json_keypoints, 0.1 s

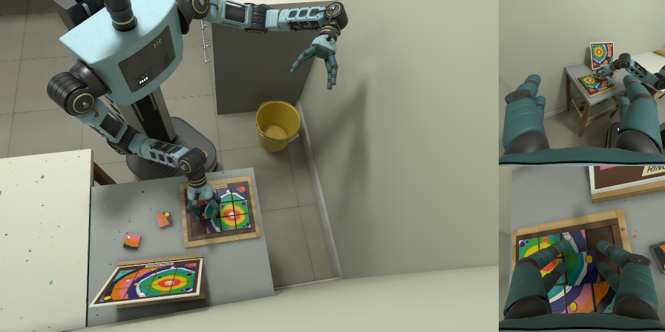R 508 -201 844, 49 -34 -80, -73 -67 -17, 41, tips 19 -29 131, 19 29 131, -19 31 131, -19 -31 131. L 522 315 1130, 30 -93 -23, -94 -33 9, 112, tips 19 66 131, 19 -66 131, -19 -66 131, -19 66 131. Base. Camera 733 -339 1939, -19 32 -93, 77 64 6
{"right": {"points": [449.1, -160.3, 940.8, 530.7, -180.1, 849.6, 486.1, -221.0, 839.3], "thumb": [18.6, -28.9, 130.9], "index": [18.6, 28.6, 130.9], "middle": [-18.6, 30.8, 131.3], "ring": [-18.6, -31.1, 131.1]}, "left": {"points": [486.4, 426.3, 1157.6, 460.2, 293.7, 1135.7, 584.1, 336.7, 1123.4], "thumb": [18.6, 66.1, 131.0], "index": [18.6, -66.1, 131.0], "middle": [-18.6, -66.1, 131.0], "ring": [-18.6, 66.2, 131.0]}, "base": [0.0, 0.0, 0.000]}

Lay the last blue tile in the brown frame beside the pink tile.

{"right": {"points": [460.2, -141.9, 929.2, 541.2, -166.0, 838.6, 494.1, -204.1, 827.5], "thumb": [18.6, -29.5, 131.1], "index": [18.6, 29.1, 130.7], "middle": [-18.6, 17.1, 128.4], "ring": [-18.6, -18.0, 128.3]}, "left": {"points": [486.0, 426.0, 1157.7, 459.7, 293.4, 1135.7, 583.7, 336.3, 1123.6]}, "base": [0.0, 0.1, 0.000]}
